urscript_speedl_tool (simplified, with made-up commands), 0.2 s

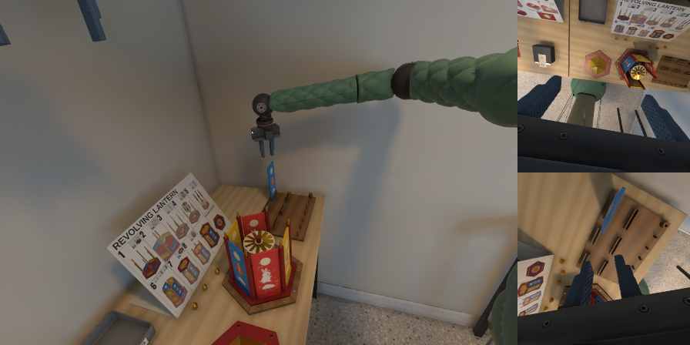R -3 425 939, 0 100 0, 95 0 32, 30. L -267 -36 361, 0 100 0, 39 0 92, 110. Base. Camera 710, -5 48 88, 100 9 0

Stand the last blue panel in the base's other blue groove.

right: speedl(in_tool([0.070, 0.039, 0.051, 0.00, -0.02, 0.72]), a=5)
right: rq_move(185)
left: speedl(in_tool([0.000, 0.000, 0.000, 0.00, 0.00, 0.00]), a=5)
left: rq_move(0)
set_base([0.000, 0.000, 0.00])
